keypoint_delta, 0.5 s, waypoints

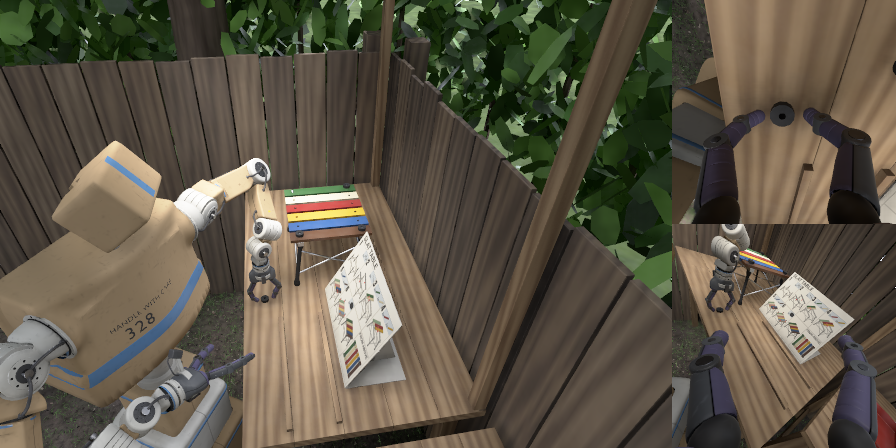R -255 859 622, 55 22 81, 81 -39 -44, 126, tips 0 -74 146, 0 74 147. L -250 1131 1064, 0 100 0, 95 0 30, 45, tips 0 31 146, 0 -30 147. Base. Camera 1151, 1 60 80, 100 -1 0

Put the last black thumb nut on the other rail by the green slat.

R500500500 L499503499492500498511500504t500495500i500505500 B500500500
